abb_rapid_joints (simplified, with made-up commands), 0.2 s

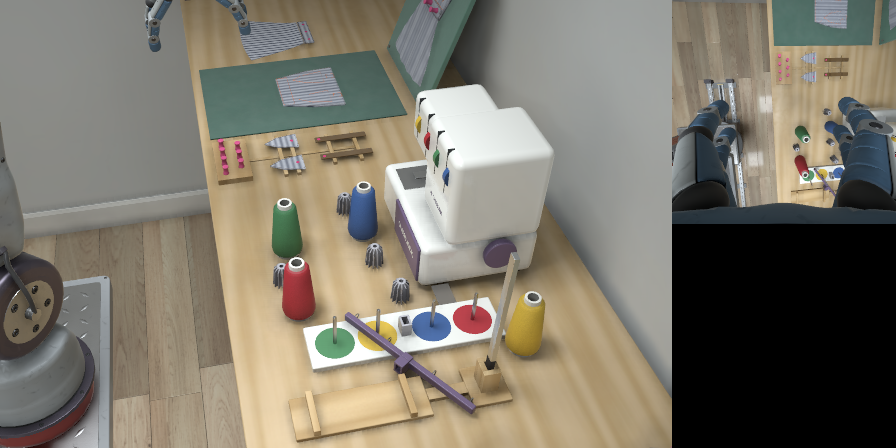R joints -52 4 104 8 55 48, 582 421 376, 9 30 -95, 100 -2 9, 123, tips 18 -70 147, 18 69 147, -18 69 147, -18 -69 147. Torso joints 393. Camera 560 -707 944, 16 73 -66, 98 -21 -1
MoveAbsJ [-51.8,4.0,104.0,8.2,55.2,48.2], v10, fine, tool0;
g_MoveTo 123.1;
Set_thumb [18.4,-69.7,146.9];
Set_index [18.4,69.4,147.1];
Set_middle [-18.4,69.4,147.1];
Set_ring [-18.4,-69.4,147.1];
Set_torso [392.7];

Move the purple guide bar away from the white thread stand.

MoveAbsJ [-49.1,4.5,103.9,6.8,55.5,54.2], v150, fine, tool0;
g_MoveTo 105.5;
Set_thumb [18.4,-59.7,146.9];
Set_index [18.4,59.3,147.1];
Set_middle [-18.4,59.3,147.1];
Set_ring [-18.4,-59.4,147.0];
